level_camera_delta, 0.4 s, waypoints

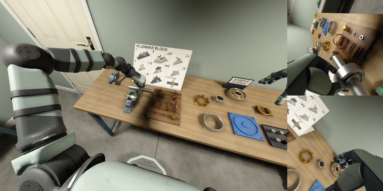R 441 253 218, 0 100 0, 25 0 97, 81, tips 13 -10 103, 18 89 104, 3 90 105, -11 90 102. L -16 451 432, 9 96 27, -96 1 26, 9, tips 13 -24 104, 13 -53 105, 6 -38 53, -8 -35 47. Base. Head 14 52. Camera 597, 0 79 62, 100 0 0

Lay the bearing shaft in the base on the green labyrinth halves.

R500500499500500500500 L430504490500500500491t503466483i507533482m500500500r500501501 B500500500
